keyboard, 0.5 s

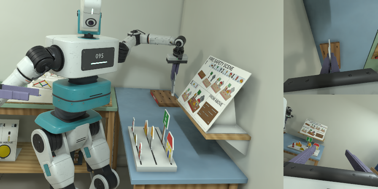R -336 295 855, 99 7 12, 13 -21 -97, 128. L 252 415 1795, -1 95 31, -98 5 -19, 5. Base. Camera 639, 3 29 96, 100 -9 0

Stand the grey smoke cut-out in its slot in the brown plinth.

L> d39 f21 w96 i9 j1 x5
